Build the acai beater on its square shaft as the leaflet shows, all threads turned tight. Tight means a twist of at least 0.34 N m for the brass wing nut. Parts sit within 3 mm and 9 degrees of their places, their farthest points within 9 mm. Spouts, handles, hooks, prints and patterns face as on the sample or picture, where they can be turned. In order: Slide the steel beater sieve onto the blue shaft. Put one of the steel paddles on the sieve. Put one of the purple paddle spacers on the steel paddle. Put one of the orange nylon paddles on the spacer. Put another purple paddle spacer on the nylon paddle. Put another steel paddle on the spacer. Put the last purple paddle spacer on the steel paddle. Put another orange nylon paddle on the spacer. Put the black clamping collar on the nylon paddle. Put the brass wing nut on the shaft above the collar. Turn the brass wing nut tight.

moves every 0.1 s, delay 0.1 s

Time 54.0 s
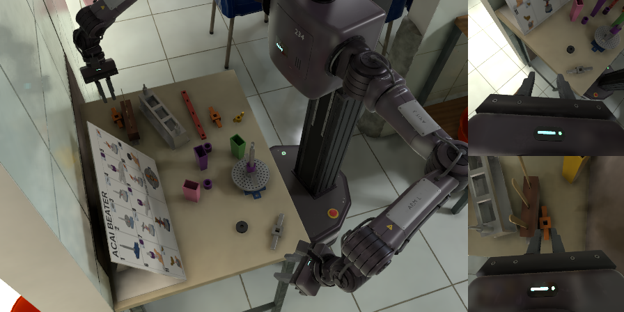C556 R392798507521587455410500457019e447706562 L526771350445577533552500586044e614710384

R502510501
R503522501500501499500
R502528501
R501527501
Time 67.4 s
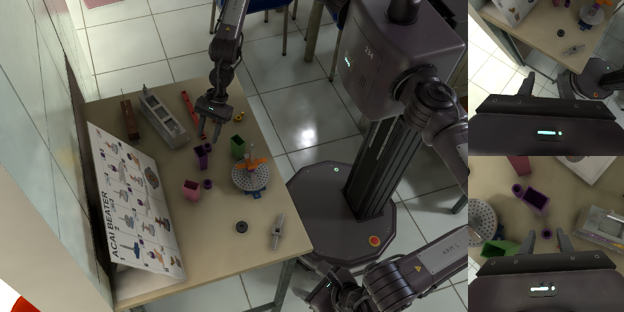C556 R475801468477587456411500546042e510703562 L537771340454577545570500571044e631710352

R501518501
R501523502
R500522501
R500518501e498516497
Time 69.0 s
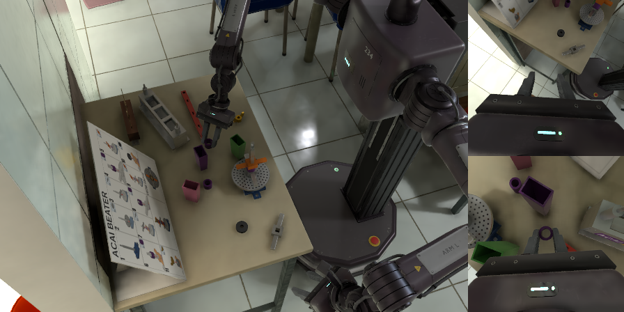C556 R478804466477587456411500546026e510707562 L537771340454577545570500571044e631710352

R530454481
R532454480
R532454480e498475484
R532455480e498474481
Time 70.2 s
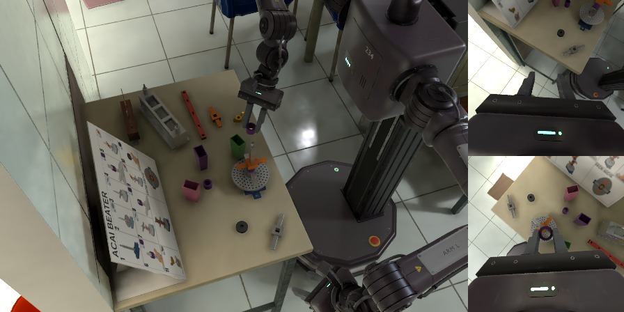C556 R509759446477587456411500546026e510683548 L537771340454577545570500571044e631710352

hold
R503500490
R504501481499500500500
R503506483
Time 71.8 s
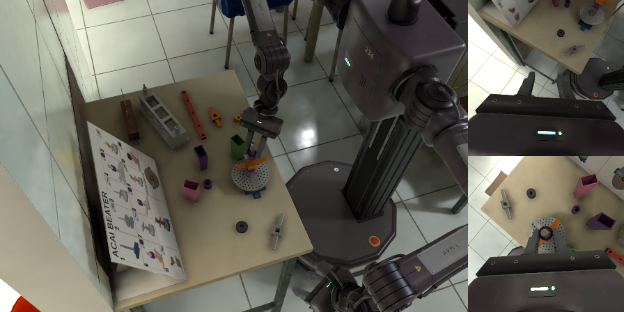C556 R510782438477587455411500546026e506693536 L537771340454577545570500571044e631710352

R500515502
R501507501
hold
hold
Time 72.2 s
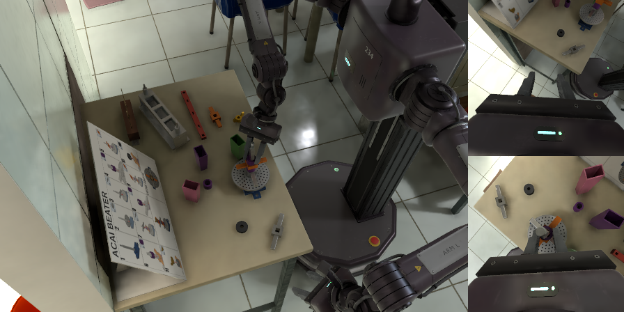C556 R510787438477586455411500546026e505698536 L537771341454577545570500571044e631710352

hold
R501500501500500500514
hold
R501499501
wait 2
R501497502
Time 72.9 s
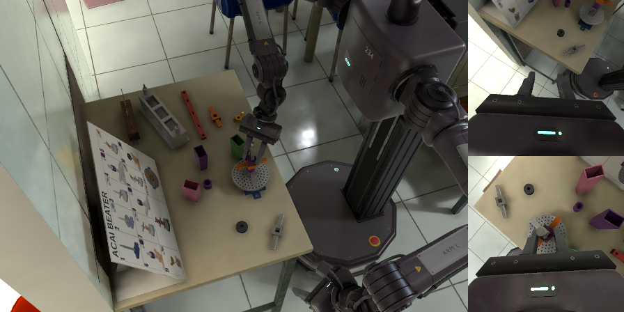C556 R510787438477586455411500546038e505698535 L537772340454577545570500571044e631710352

R501487502
R500476500
R498469496
R495468491500499500500
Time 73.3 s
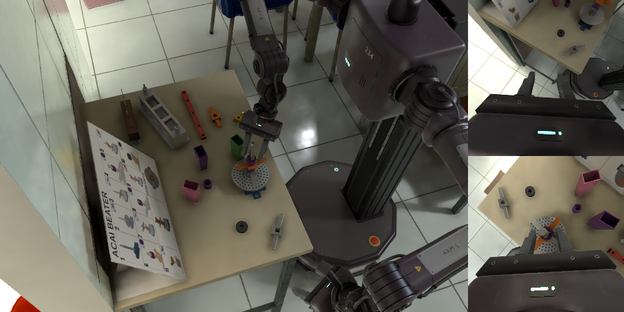C556 R510781438477586455411500546040e506693536 L537771340454577545570500571044e631710352

R490472483
R487478475500498500500
R486489463500497500500e502495467
R487499453500496500505
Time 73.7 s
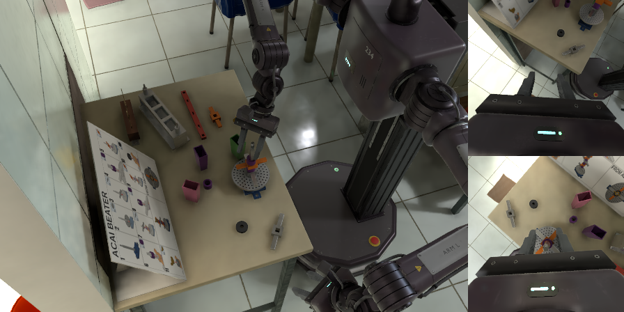C556 R506770431478586455411500545040e506690532 L537771340454577545570500571044e631710352

R496511449500495500500
R509522451500495500500
R522530459499495501500
R532534467499496501500
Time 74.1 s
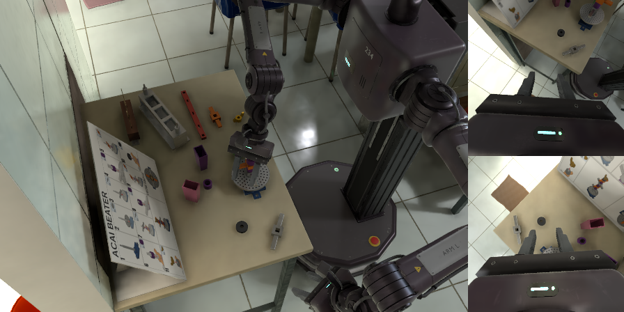C556 R504775409481587454408500538040e508693512 L537772340455577545570500571044e631710352

R539536475499496500500
R541535481499496500500
R537532487
R530528492500498500500
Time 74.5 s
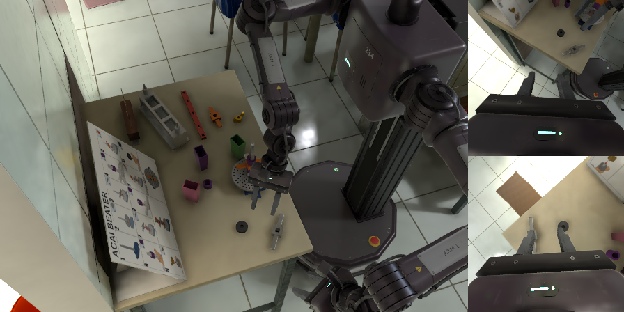C556 R519790396484587453405500532045e513703497 L537771340454577545570500571044e631710352

R520521497
R510515500
R504507501
hold
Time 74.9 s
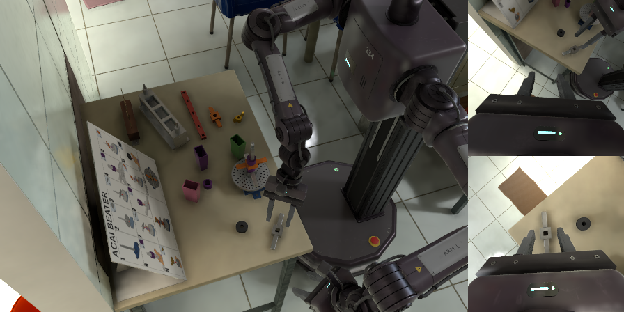C556 R528801393485587453405500531045e516709491 L537771340454577545570500571044e631710352

hold
hold
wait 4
R501508501e502503495
R501518501
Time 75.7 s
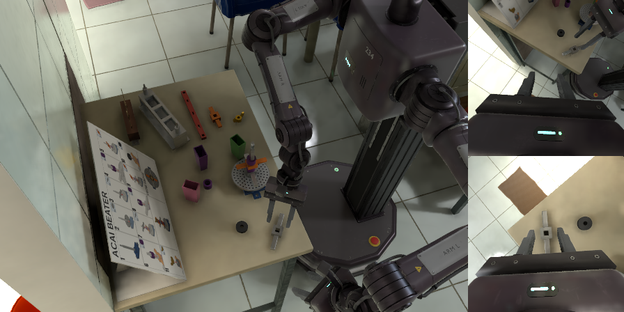C556 R528801394485587452405500531045e516709491 L537771340454577545570500571044e631710352

R502522501
R501522501
R501517501
R501512502500500501460e502514499
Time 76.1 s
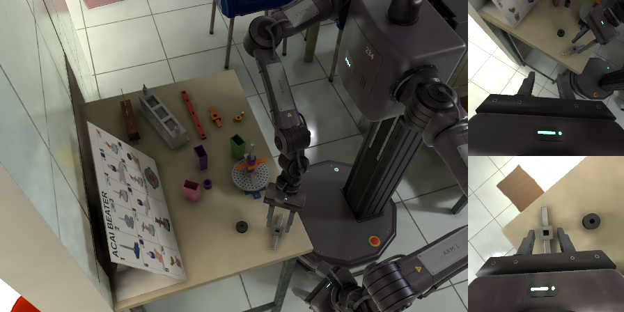C556 R529810393485587452405500531045e517714490 L537771340454577545570500571044e631710352

R501505502500500501460e501510500
R500501501500500500460e501503499
R500499501499500500460
R501499501500500500470
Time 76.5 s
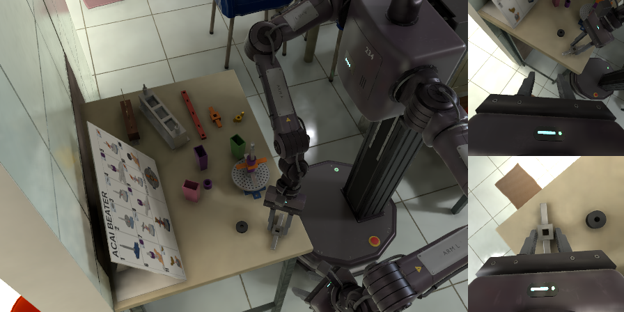C556 R529814393485587453405500531030e517717490 L537771340454577545570500571044e631710352

R501499501500500500500
R501497501
R500488503
R499476505500499500500
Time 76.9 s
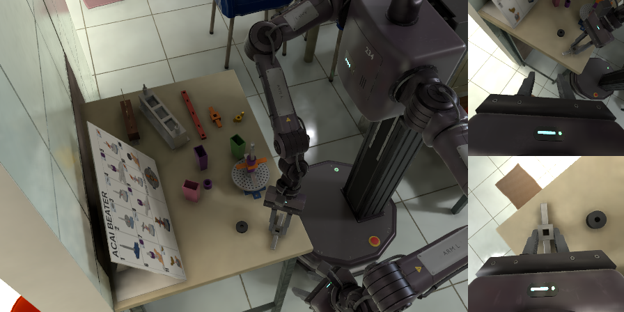C556 R529813394485587452405500531030e517716490 L537772340454577545570500571044e631710352

R498465513500496500500
R496458522500493500500
R494454529500491500500
R493453532500489500500
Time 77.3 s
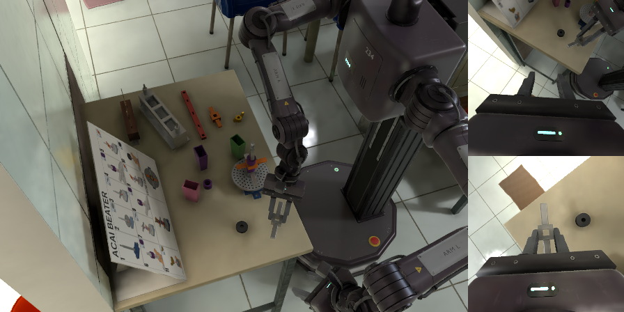C556 R528800399487587452403500525030e512708497 L537771340454577545570500571044e631710352

R492454535500488500500
R492455536500488500500
R493456537500488500500
R493457537500488500500e500474545
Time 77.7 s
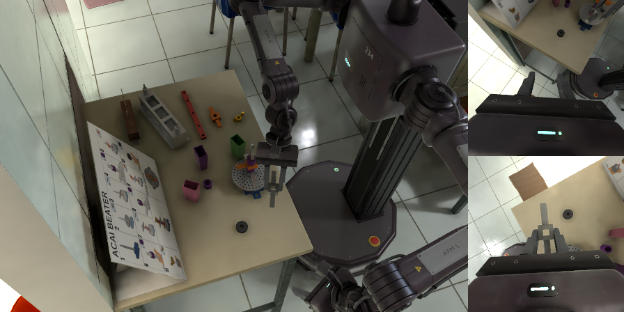C556 R523778415496586450400500506030e507692521 L537771340454577545570500571044e631710352

R492458539500487500500e504475547
R491460540500486500500
R491464542500486500500
R491471542500487499500
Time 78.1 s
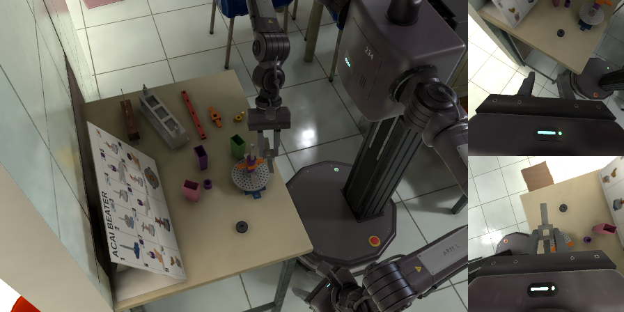C556 R520762429505586450401499489030e508684537 L537771340454577545570500571044e631710352

R492486537500488499500
R494500530500490500500
R497509518501494500500
R499512507
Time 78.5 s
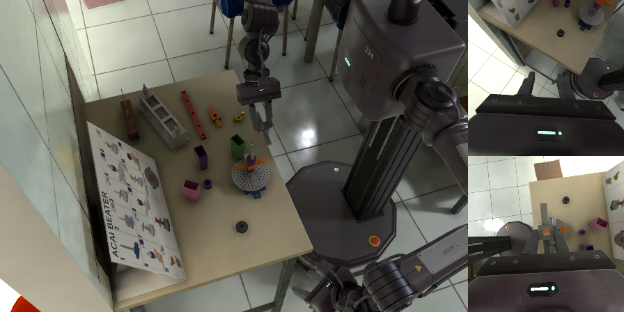C556 R516755445514586451404499472030e512683554 L537771341454577545570500571044e631710352

R500508502
hold
hold
hold
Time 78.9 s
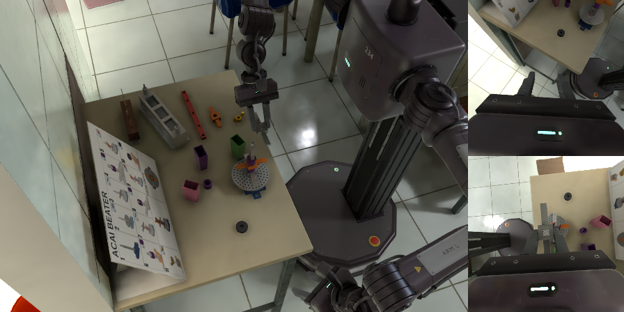C556 R516759446515587453405500470030e511685554 L537772340455577545570500571044e631710352

hold
R493499492499500500500
R487500483
R487504482
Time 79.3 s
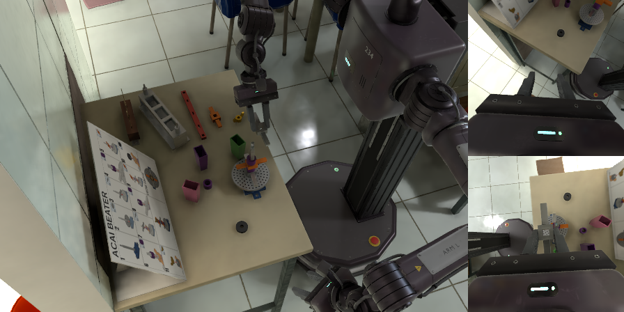C556 R515759445515587452405500470030e511685553 L537771341454577545570500571044e631710352

R489508487
R494508494
R499507500
R502507502
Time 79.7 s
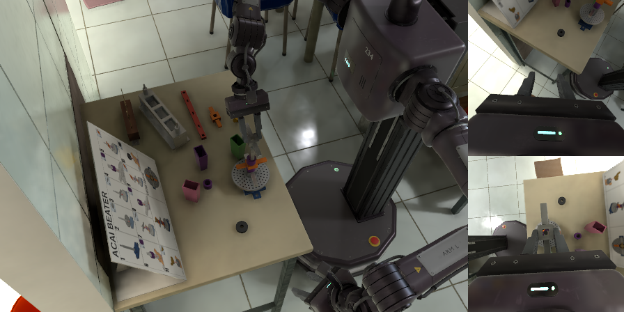C556 R510762439515587452405500470030e509686546 L537772340455577545570500571044e631710352

R501508502e499501496
R500511501
R500514501
R501516501
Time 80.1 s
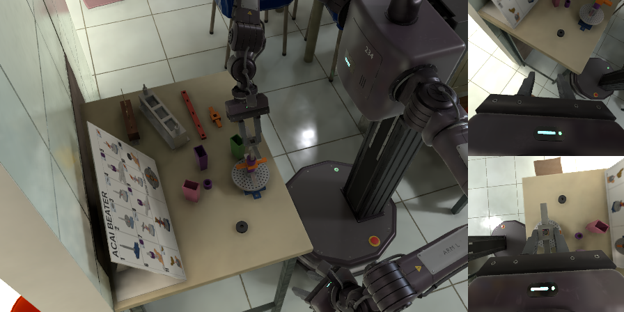C556 R510767439515586452405500470030e508688545 L537771340454577545570500571044e631710352

R501517502
R501522502
R500526501
R500522501
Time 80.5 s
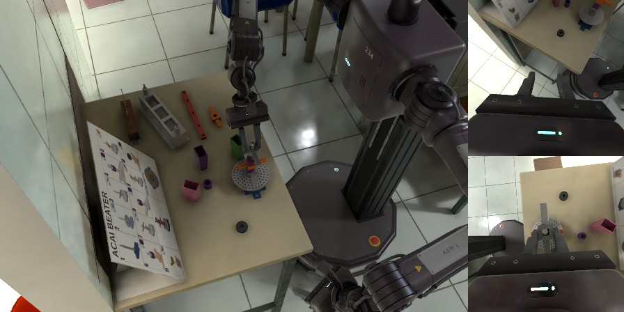C556 R510775439515586452405500470030e507692544 L537771341454577545570500571044e631710352

R500515501
R500507501
hold
hold
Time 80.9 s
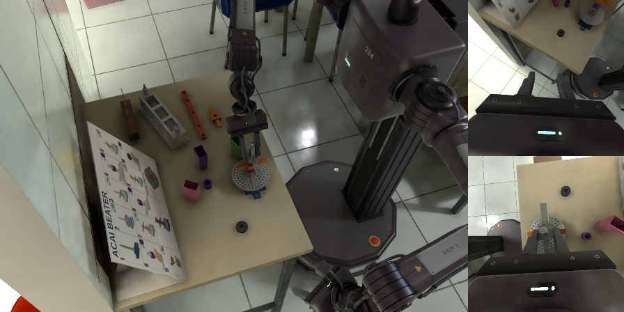C556 R510783439515586452405500470030e506696543 L537771340454577545570500571044e631710352

R500499501500500500512 L494502510499498499500
L487506520498495498500
L481508531497492497500
R500498501 L477510538497490497500
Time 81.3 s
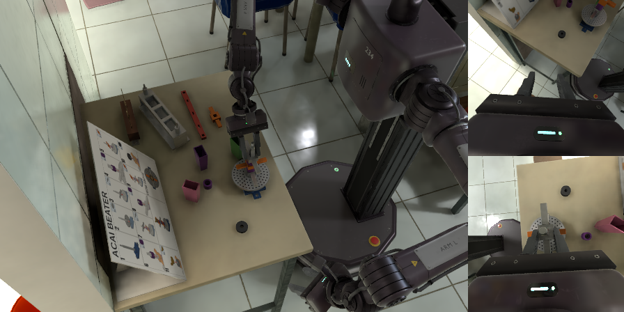C556 R510783439515587452405500470030e506695543 L534773344454578543568500573044e632710352

L473512543497489496500
R501498503 L471514545496489495500
R499492510 L470514546496489495500
R495485519500502500500 L471513547497488495500
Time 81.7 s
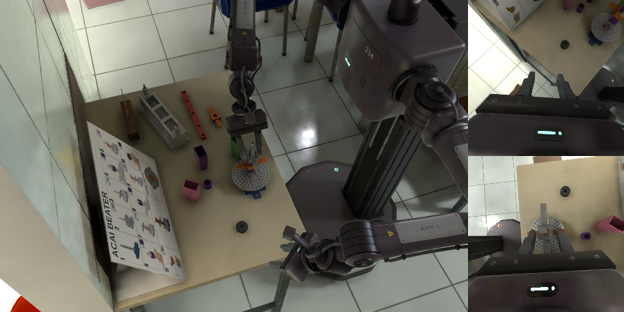C556 R510782439515586452405500470042e506695543 L522779362454583531556500583044e628710351

R490483531501508500500 L472512547497488495500
R486485541501513500500 L472513547497488495500e450500498
R483488548501516500500e517495543 L472513547497488495500
R481492551502518500500 L471513546498488495500
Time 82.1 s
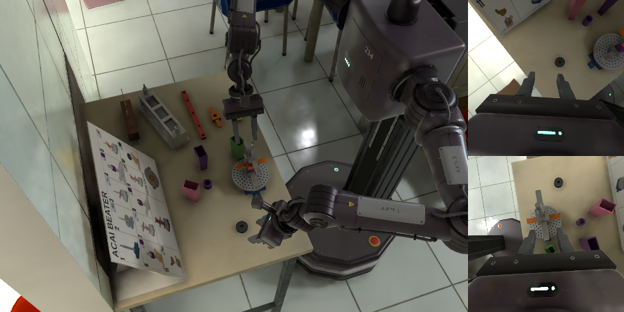C556 R505776451510587451402500481042e510693557 L509785382456588519540500592044e610711350

R481494552502519500500 L472515546498489494500
R481496551502519500500 L472514546498489494500
R481497552503519500500 L472513546499488494500
R481497552503520500500 L473513546499488495500
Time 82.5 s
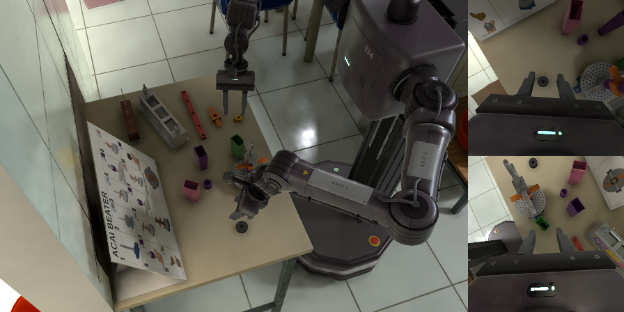C556 R496773473496588453400500509042e520694576 L496792402462592509523500597044e583713356

R482498551502520499500e527508529 L473513546499489495500
R483498550502519499500 L473512545499489494500
R485499544502517500500 L477511540500490495500
R487500536502514500500 L481509534500492496500
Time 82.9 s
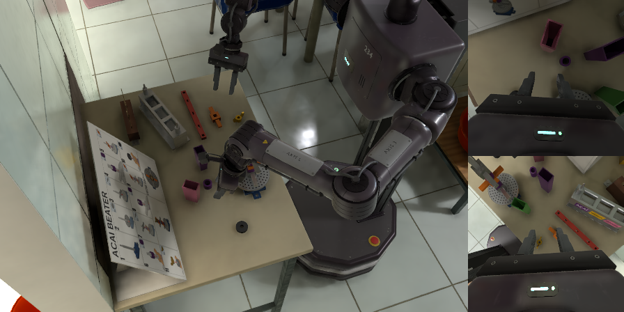C556 R487772499482590459409501541042e536700593 L482798424470596501504500600044e555717378

R492499525502510499500 L487506523500494497500
R496499514501506500500 L493503513500496499500
R499499506501503500500 L497501505
L500500501
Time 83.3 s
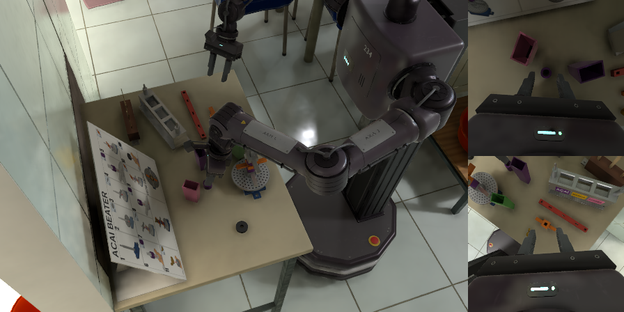C556 R483772508478590463415501553042e539702596 L476801433474597499496500600044e549718386

hold
hold
hold
hold
R501499498 L502499499
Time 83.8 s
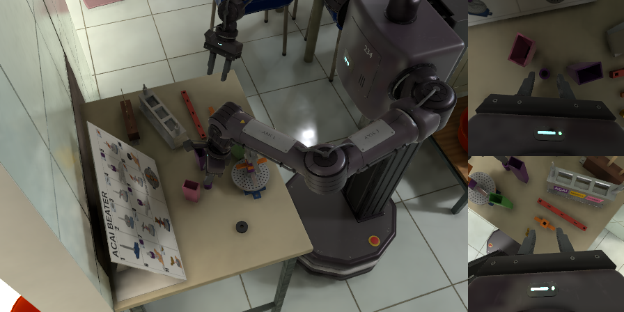C556 R483772509478591464416500554042e539702596 L476801434474597499496500600044e549718387

R502499497 L502499498
hold
hold
hold
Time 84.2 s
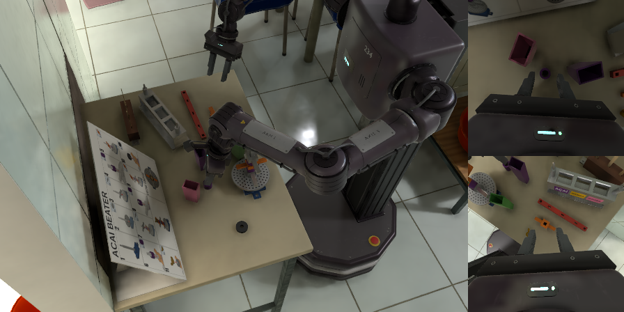C556 R483772508478591464416500554042e539702595 L476801433474596499496500600044e549718387

L501508498500500499500
L501518498
L502523499
L501521499
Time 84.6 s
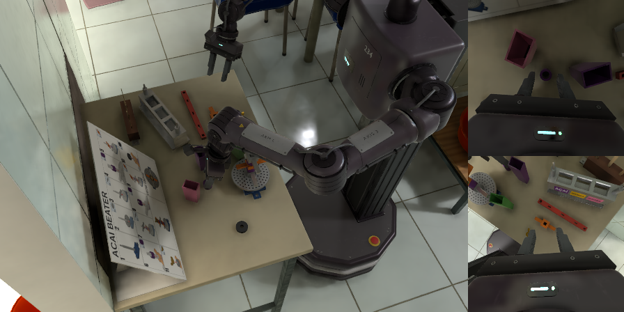C556 R483772508478591464416500554042e539702595 L476807433475597499496500600044e549720388

L502517499
L502512499500500501460
L502506500500500500460
L501501500500500500460
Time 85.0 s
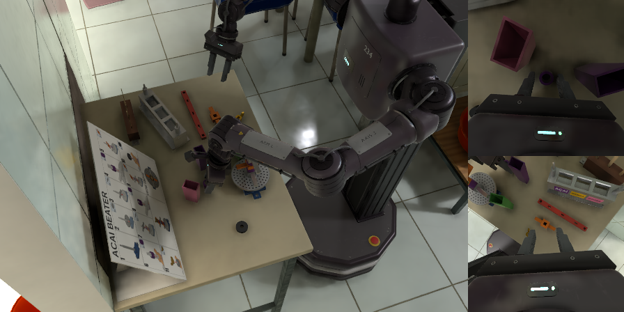C556 R483772508478591464416500554042e539702595 L476814433475597499496500600044e549724389

hold
L501499499501500500467
hold
L501497499
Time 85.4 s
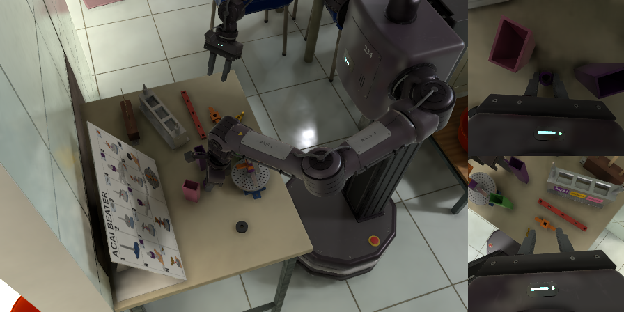C556 R483772508478591464416500554042e539702595 L476814433475597499496500600027e549724389

L502486500
L503472500
L508458501500502500500e501478492
L514448503500505500500e503473489
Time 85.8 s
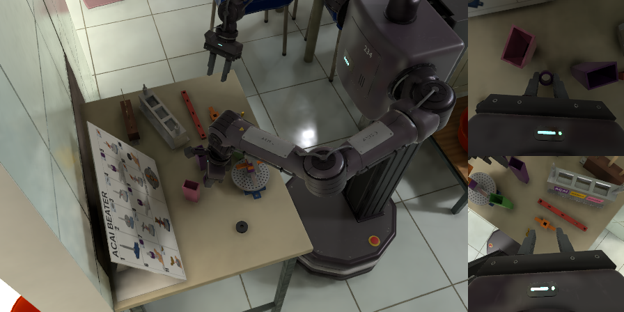C556 R483772508478591464416501554042e539702595 L477806433475597500496499600027e549722387

L521442505500506500500e504463488
L527443507500507500500e507450490
R501499500 L531444508499509500500e512442491
L533447509500510499500e516440495
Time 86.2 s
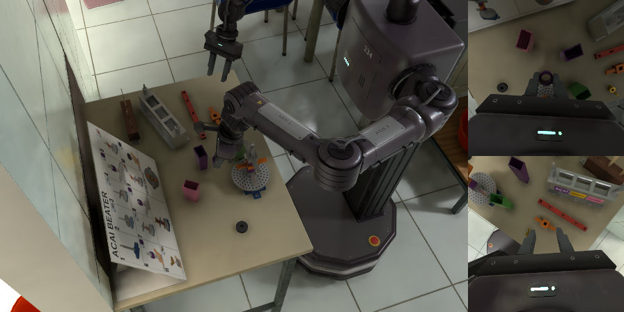C556 R483772508478591464416500554042e539702595 L488778437473596502508500600027e554698380

L532453508500509499500e518449497
L529461507500508499500e518459499
L521472504500506499500e513474500
L513483503500504499500e507487500
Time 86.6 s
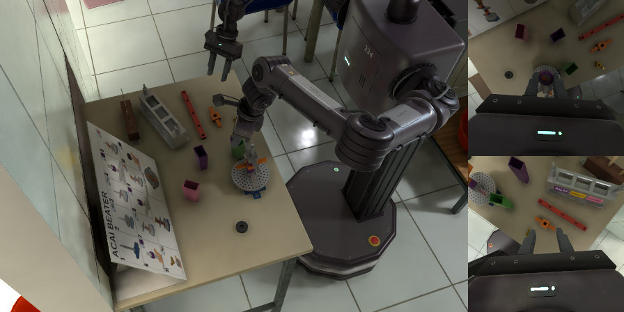C556 R483772509478591464416500554042e539702595 L499762440474597505519500598027e560682379

L507492502
L503497500
hold
hold
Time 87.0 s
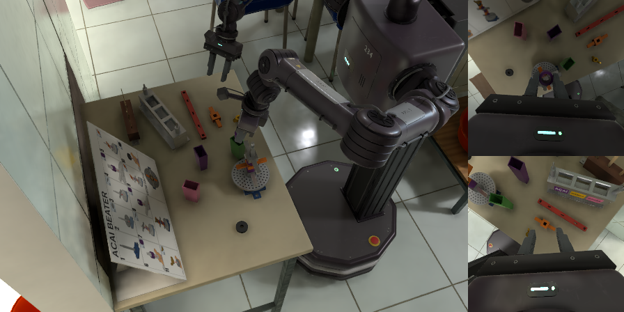C556 R483772508478591464416501554042e539702595 L501759440475597505521500598027e562679379

hold
hold
L512500498
L522501496
L524505495
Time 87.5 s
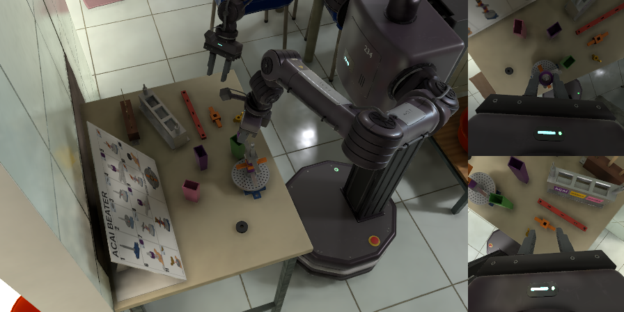C556 R483772509478591464416501554042e539702595 L505760440475597505521500598027e564679376

L519509496501500501500
L511512498
L504512499
L500513500
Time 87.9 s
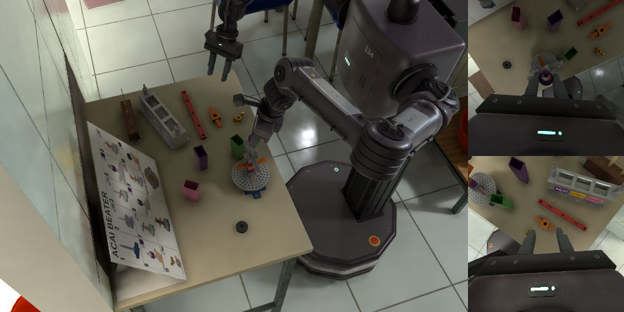C556 R483772508478591464416500554042e539702595 L510764439474596506521499598027e566681373

L500514500
L502515500
L502515499
L502518499
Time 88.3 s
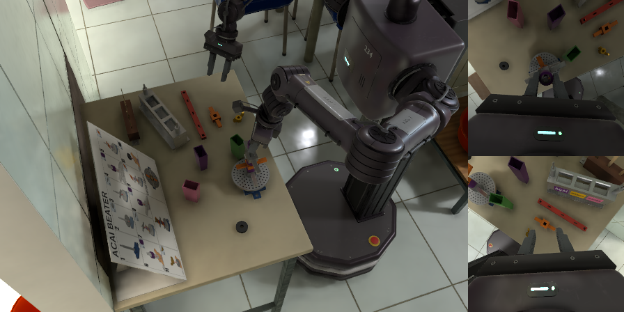C556 R483772508478591464416500554042e539702595 L510771439475597506521499598027e564685373

L501519499
L501517500
L501513500e496503503
Le498500502
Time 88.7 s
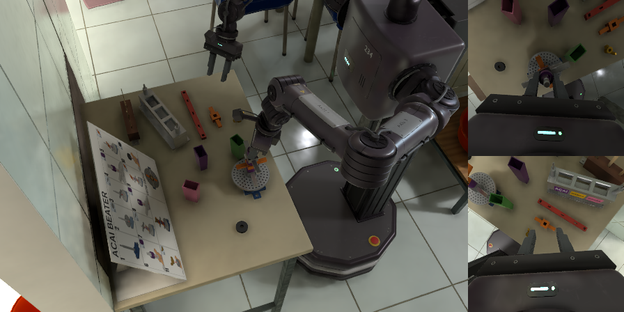C556 R483772508478591464416500554042e539702595 L510779439475597506521499598027e562688374

L502501499
hold
hold
R500505497499494501500 L502500499500500500514
R500512495499487501500 L502499499
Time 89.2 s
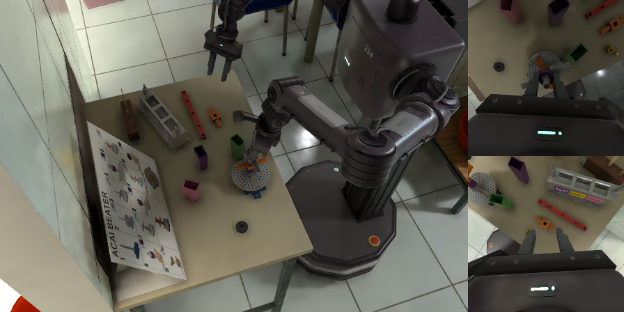C556 R483772509478591464416500554042e539702595 L510779439474596506522499598027e562688374

R500519494499481501500
R499524493498476501503
R499527492497473501500
R499528492497472501500 L502498499
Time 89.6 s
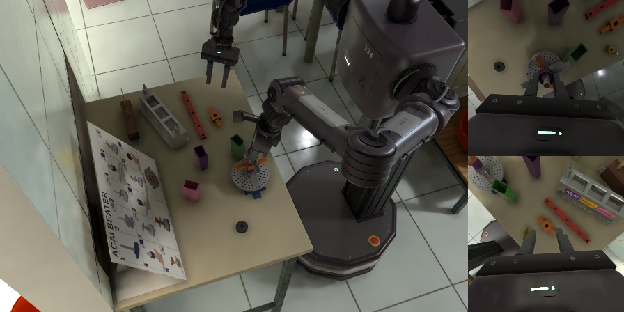C556 R482782506490589456403500524042e534703592 L510779439474596506522500598040e562688374

R500529493497471500500 L507492497
R500528493497471500500 L514487494500501500500
R500525493498475501500 L517486485
R500521494498479501500 L518487475500502502500
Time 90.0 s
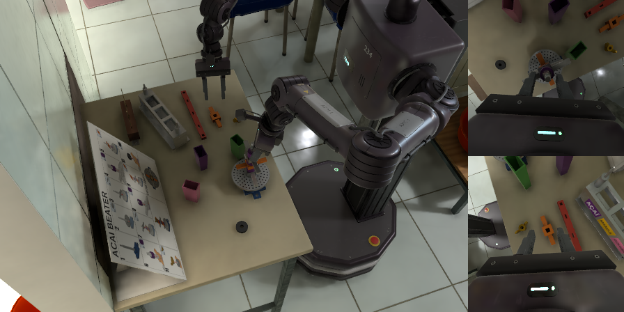C556 R481794503508587452401501485045e527703586 L513776438474596506522500598041e565687372

R501514496499485500500 L520490464501503503500
R501508498499491500500 L523493455501504503500
R501503499500496500500 L524495450501504504500
L524497449501504504500
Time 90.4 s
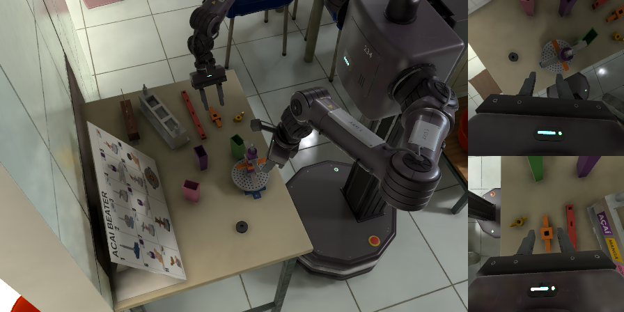C556 R481801501519586453407500462045e520704578 L521772423471595508526500597041e583689359

L524499449501504504500
L523500448501504504500
L522501449501504504500
L521502450501504504500
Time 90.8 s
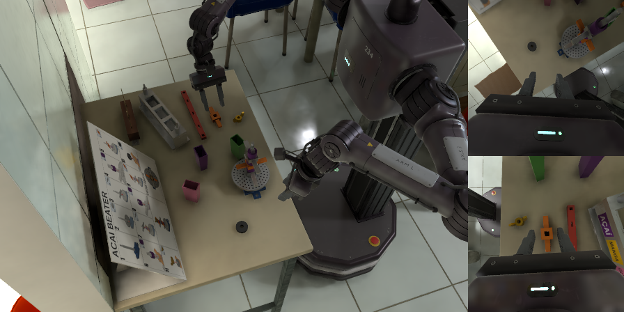C556 R481801501520586454408500461045e519704578 L532771397465593513533500594041e623705351

L519502456501504503500
L516501464501503502500
L511500475500502502500e517513507
L506500485e509509504
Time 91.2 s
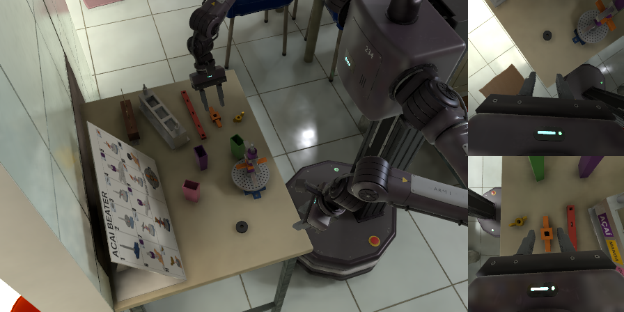C556 R481801501519586454408500461045e519704578 L540772379462591516538499593041e640714355

L503500493
L502500498500500500500
hold
hold
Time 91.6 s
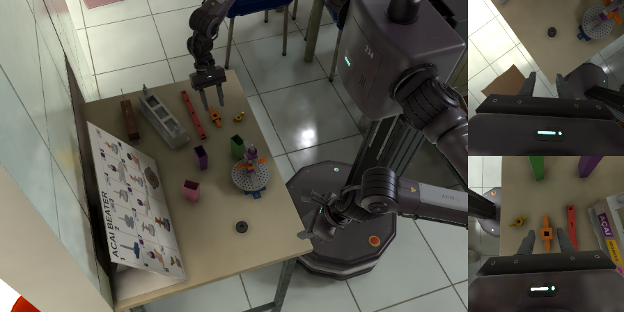C556 R481801501520586454408500461045e519704577 L541772376461591517539500592041e641715355

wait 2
L500499502
R500500502
hold
R501499501
